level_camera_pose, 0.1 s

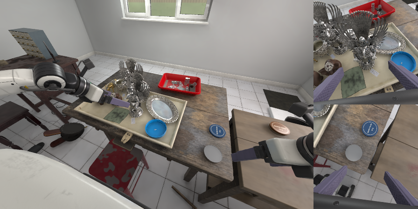R 320 379 132, 3 97 26, 99 0 -13, 106. L -194 351 404, 38 76 52, 81 0 -59, 128. Camera 545, 0 69 72, 100 0 0
R580595283503597526599500487106 L451588351538576552581500441128

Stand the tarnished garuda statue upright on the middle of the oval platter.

L452589352
